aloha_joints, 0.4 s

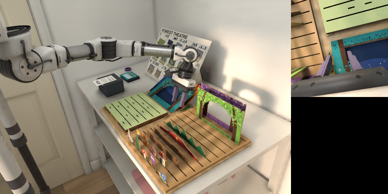R joints -26 81 94 66 -95 -96 140, 802 -77 42, -30 0 -95, 0 100 0, 47. Torso joints 682. Base. Camera 275 -786 591, 39 77 -50, 86 -50 -9
[-0.458, 1.418, 1.643, 1.148, -1.656, -1.681, 2.437, 0.42, 0.682, 0.000, 0.000, 0.000]

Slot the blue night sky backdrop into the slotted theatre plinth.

[-0.461, 1.423, 1.638, 1.153, -1.658, -1.687, 2.434, 0.27, 0.682, 0.000, 0.000, 0.000]
